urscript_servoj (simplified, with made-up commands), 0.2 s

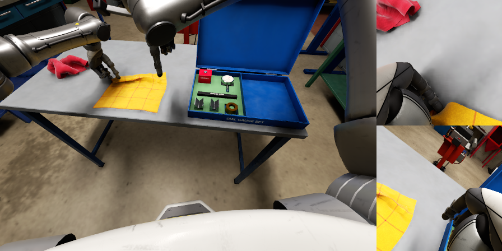R joints 112 42 -84 122 78 -91 118, 571 16 1023, 0 0 -100, 97 -25 0, 74, tips 9 -10 133, 17 112 134, 6 47 80, -11 43 72. L joints 82 48 -76 71 86 -87 103, 766 263 848, -22 -45 -87, -39 -78 50, 20, tips 14 -25 134, 17 -75 136, 7 -47 80, -11 -44 72. Torso joints 582. Base. Head -8 54. Camera 129 -9 1271, 58 -8 -81, -14 -99 0
right: servoj([1.9501, 0.7272, -1.4669, 2.1228, 1.3628, -1.5938, 2.0522])
right: rq_move(74)
right: set_thumb([0.009, -0.010, 0.133])
right: set_index([0.017, 0.112, 0.134])
right: set_middle([0.006, 0.047, 0.080])
right: set_ring([-0.011, 0.043, 0.072])
left: servoj([1.4265, 0.8380, -1.3308, 1.2364, 1.5094, -1.5224, 1.7941])
left: rq_move(207)
left: set_thumb([0.014, -0.025, 0.134])
left: set_index([0.017, -0.075, 0.136])
left: set_middle([0.007, -0.047, 0.080])
left: set_ring([-0.011, -0.044, 0.072])
set_torso([0.582])
set_base([0.000, 0.000, 0.0000])
set_head([-0.1359, 0.9406])

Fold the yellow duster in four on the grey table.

right: rq_move(73)
right: set_ring([-0.010, 0.043, 0.072])
left: rq_move(225)
left: set_thumb([0.015, -0.030, 0.134])
left: set_index([0.017, -0.070, 0.136])
set_base([0.000, 0.000, 0.0003])
set_head([-0.1384, 0.9388])
